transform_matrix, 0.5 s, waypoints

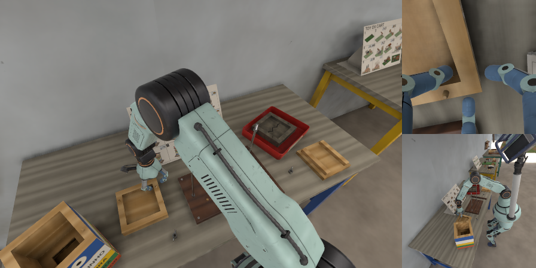R 496 114 775, 0 0 -100, 60 -80 0, 47, tips 0 -31 146, 27 15 146, -28 16 146. Base. Camera 40 167 1521, 57 -37 -74, -54 -84 0
matrix: 0.802 0.597 0.001 0.496 0.597 -0.802 0.002 0.114 0.002 -0.001 -1.000 0.775; gripper: 0.047; thumb: 0.000 -0.031 0.146; index: 0.027 0.015 0.146; middle: -0.028 0.016 0.146
base: 0.000 0.000 0.000

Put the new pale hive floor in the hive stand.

matrix: 0.803 0.596 0.004 0.496 0.596 -0.803 0.003 0.114 0.005 0.000 -1.000 0.771; gripper: 0.038; thumb: 0.000 -0.027 0.146; index: 0.023 0.013 0.146; middle: -0.024 0.014 0.146
